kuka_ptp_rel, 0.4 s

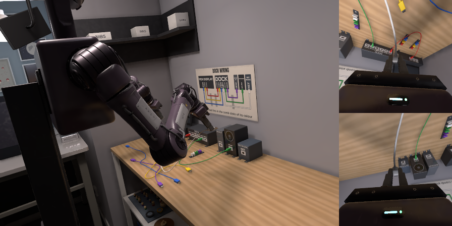R joints 26 10 -41 98 -6 -95 61, 563 -46 233, 48 -14 -86, 27 96 0, 15. L joints 16 53 -9 103 -73 -50 111, 543 389 232, 50 17 -85, -32 95 0, 15. Torso joints 927. Base. Camera -85 -836 554, 48 85 -22, 84 -52 -15

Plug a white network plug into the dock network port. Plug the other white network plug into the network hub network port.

R: PTP_REL {A1 -1.69, A2 -4.52, A3 8.53, A4 2.07, A5 -5.60, A6 0.00, A7 -11.53}
R: GRIP(0.0)
L: PTP_REL {A1 14.22, A2 1.15, A3 -11.14, A4 -3.74, A5 -1.96, A6 9.22, A7 -7.58}
L: GRIP(0.0)
